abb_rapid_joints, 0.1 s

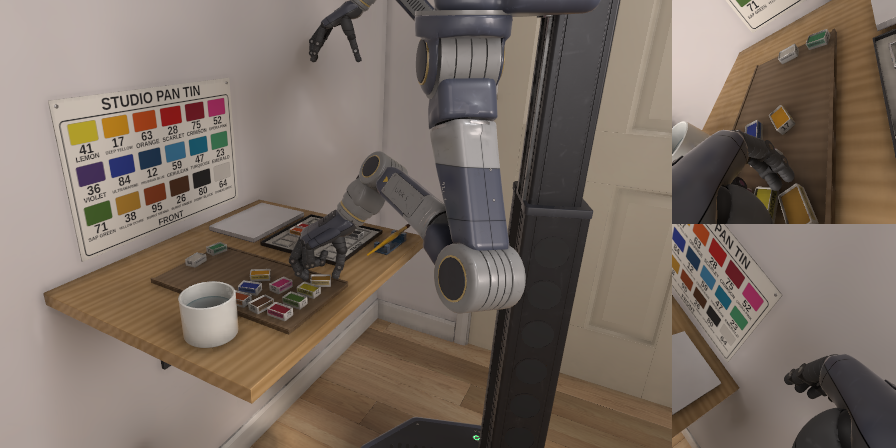R joints 92 88 -45 111 93 -98 18, 366 -383 409, 0 0 -100, 100 0 0, 96, tips 15 -12 123, 21 106 124, 4 106 125, -13 107 122, -28 104 102. L joints -75 -24 19 121 -27 -83 69, 309 97 34, 2 0 -100, -98 -18 -2, 44, tips 15 -17 124, 24 -76 125, 7 -76 125, -10 -40 66, -21 -39 60. Torso joints 674. Base. Camera 117 965 495, 17 -91 -37, -98 -18 0
T_ROB_R: MoveAbsJ [92.2,87.9,-44.9,111.0,92.6,-97.8,18.1], vmax, fine, tool0;
T_ROB_R: g_MoveTo 96.0;
T_ROB_R: Set_thumb [14.9,-12.0,123.1];
T_ROB_R: Set_index [21.1,105.6,124.2];
T_ROB_R: Set_middle [3.9,106.3,125.3];
T_ROB_R: Set_ring [-12.6,106.7,121.6];
T_ROB_R: Set_little [-28.1,104.4,102.2];
T_ROB_L: MoveAbsJ [-74.9,-24.3,19.3,121.0,-27.3,-83.4,68.5], vmax, fine, tool0;
T_ROB_L: g_MoveTo 44.3;
T_ROB_L: Set_thumb [14.8,-16.8,124.1];
T_ROB_L: Set_index [23.8,-76.0,125.3];
T_ROB_L: Set_middle [6.7,-76.1,124.9];
T_ROB_L: Set_ring [-9.9,-40.0,66.3];
T_ROB_L: Set_little [-21.3,-39.0,59.7];
Set_torso [674.0];
Set_base [0.0,0.0,0.0];

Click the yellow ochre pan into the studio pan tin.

T_ROB_L: MoveAbsJ [-74.7,-24.6,19.0,120.0,-27.5,-82.3,69.3], vmax, fine, tool0;
T_ROB_L: g_MoveTo 44.6;
T_ROB_L: Set_thumb [14.7,-16.9,124.1];
T_ROB_L: Set_index [23.8,-76.2,125.3];
T_ROB_L: Set_middle [6.6,-76.1,124.8];
T_ROB_L: Set_ring [-10.0,-40.1,65.8];
T_ROB_L: Set_little [-21.4,-39.2,59.2];
Set_base [-0.1,0.2,0.0];
